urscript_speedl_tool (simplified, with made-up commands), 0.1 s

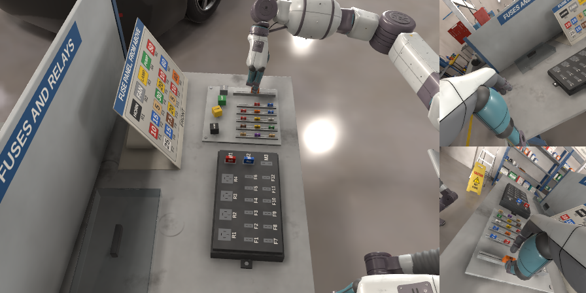R 141 855 982, -3 100 -9, -26 -9 -96, 9, tips 21 37 153, 23 79 155, 9 54 93. L 244 617 154, 0 100 0, 100 0 -4, 119, tips 22 14 152, 30 -130 154, 6 -130 154. Camera 905, 1 77 63, 100 -1 0

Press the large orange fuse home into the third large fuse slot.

right: speedl(in_tool([-0.001, 0.001, 0.007, 0.00, 0.00, 0.00]), a=5)
right: rq_move(236)
right: set_thumb([0.000, 0.000, 0.000])
right: set_index([0.000, 0.000, 0.000])
right: set_middle([0.000, 0.000, 0.000])
left: speedl(in_tool([0.001, -0.001, 0.000, 0.00, 0.00, 0.00]), a=5)
left: rq_move(0)
left: set_thumb([0.000, 0.000, 0.000])
left: set_index([0.000, 0.000, 0.000])
left: set_middle([0.000, 0.000, 0.000])
